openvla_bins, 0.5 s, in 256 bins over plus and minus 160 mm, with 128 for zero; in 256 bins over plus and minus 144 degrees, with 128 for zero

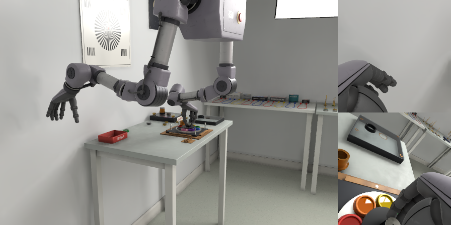R 116 61 1671, -1 98 19, 80 -10 59, 19, tips 16 29 125, 22 63 125, 5 64 125, -12 43 56, -28 41 51. L -429 26 1178, 0 98 19, 84 10 -53, 96, tips 15 12 123, 26 -105 124, 5 -106 125, -16 -106 122, -40 -102 103. Base. Camera 434, 0 -98 -19

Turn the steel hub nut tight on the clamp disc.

128 127 127 128 136 129 12 128 128 128 128 128 128 128 128 128 128 128 128 128 128 128 128 128 128 128 128 128 255 128 128 128 128 128 128 128 128 128 128 128 128 128 128 128 128 128 128
